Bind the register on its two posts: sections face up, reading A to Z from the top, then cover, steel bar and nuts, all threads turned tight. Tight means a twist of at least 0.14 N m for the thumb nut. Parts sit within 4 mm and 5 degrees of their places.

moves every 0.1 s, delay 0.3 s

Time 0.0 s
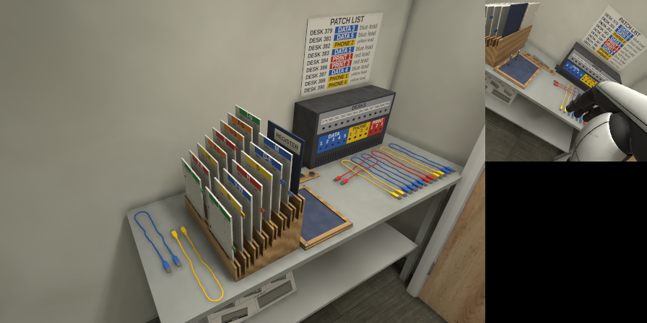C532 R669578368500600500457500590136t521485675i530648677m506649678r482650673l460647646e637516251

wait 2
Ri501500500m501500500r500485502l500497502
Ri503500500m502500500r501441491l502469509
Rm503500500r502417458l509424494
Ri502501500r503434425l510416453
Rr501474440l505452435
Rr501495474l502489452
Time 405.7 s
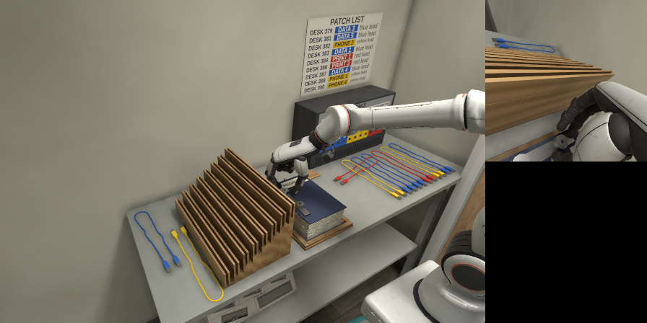C532 R533645441499600502406498534034t521539677i534594678m509594678r486557594l469555585e637555364

R500500500499467500500
R500500501498462500500
R501500501498459500500
R501500501499455499500
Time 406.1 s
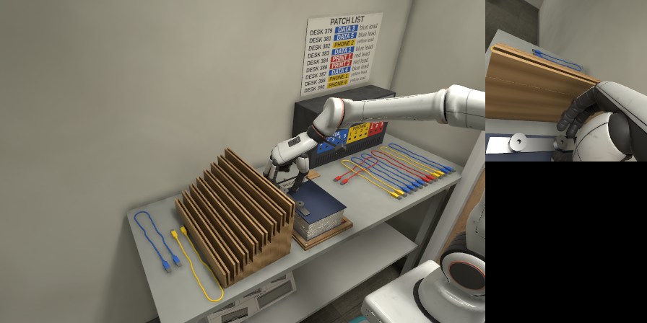C532 R533645442498600501400498495034t521539677i534594678m509594678r486557594l469555585e631555371

R500500501499452499500
R500501500498453498500
R500502498498456498500t500502500i500499500m500498500
R499502498498472498500t500505500i500496500m500496500
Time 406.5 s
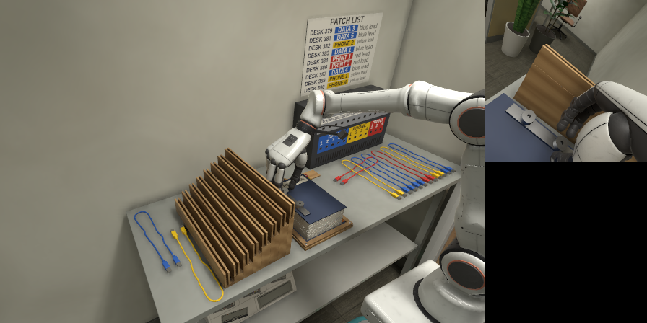C532 R532645442497600501429499430034t521539677i534594678m509594678r486557594l469555585e615562391

Rm500496500
R502499499499499498500t500504500i500496500m500496500
R502499499t500499500i500496500m500496500
Ri500496500m500496500
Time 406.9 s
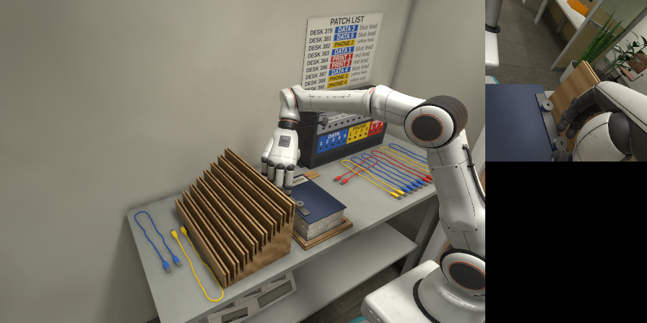C532 R532646442498600499472498404030t521541677i534593678m509592678r486557594l469555585e606568399

Ri500496500m500495500
Ri500496500m500495500
Ri500496500m500495500
Ri500496500m500495500
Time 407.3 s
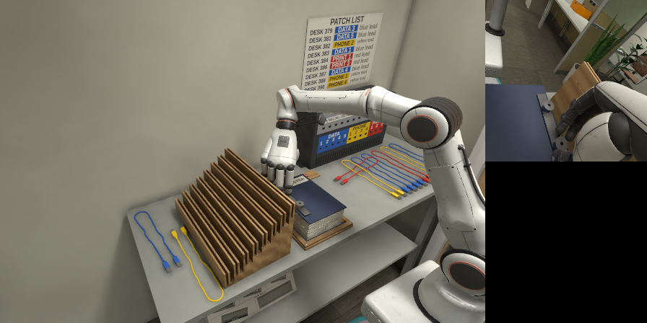C532 R532646442500600498473498404024t521542677i534587678m509586678r486557594l469555585e605569400

Ri500496500m500501500
Ri500495500
Rt500505499i499500500m499497499
Rt501508498i499498498m499494498r500501497l501501497
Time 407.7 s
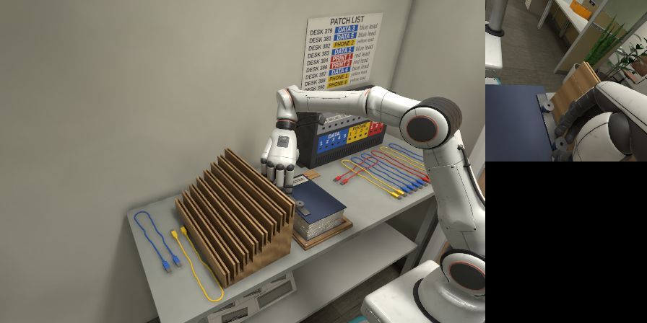C532 R532646441500600498473498404019t521541677i534582678m509581679r486557594l469555585e605569400

R501499500500502500500m500495499r500500496l501501496
R501499500500516500500i499497499r500500496
R502499500500533501500t500506499r500500496l501501496
R502498499501543501500i499496499m500495498r500500496
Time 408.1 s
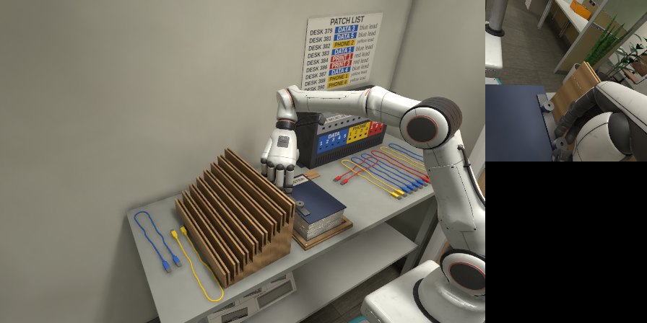C532 R532646441500600498472498404017t521543676i534581678m509581678r486557592l470556583e605569400

R502499499501547501500t500507499r500501496l501501497
R502499499501549501500t501509498m499494497r500501496l500501497
R503499500501546501500i499496499r499501496l500501497
R503499499502542501500r499501496l500501497
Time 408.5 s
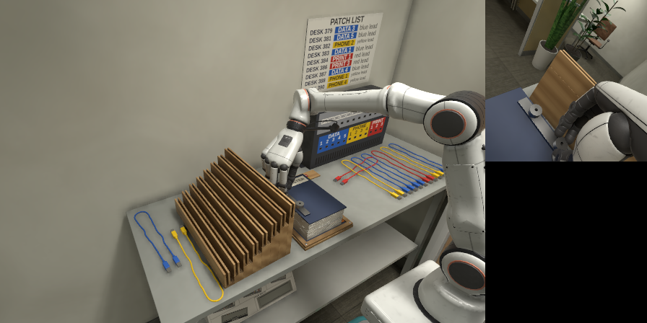C532 R532646442500600498430498429017t521543676i534581678m509581678r486557587l470557578e613563393

R502499499502537501500m500493497l500501497
R502499499502532501500r500502497
R502499499502528501500
R502499498502526500500
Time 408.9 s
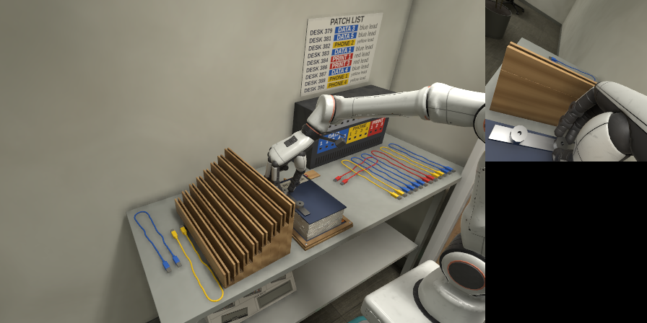C532 R532646442499600498401499488016t521545676i534582678m509582678r486558582l469559574e627556377

R503499498501525500500r499502499
R502499499501523500500
R502499498501520500500
R502500498501520500500
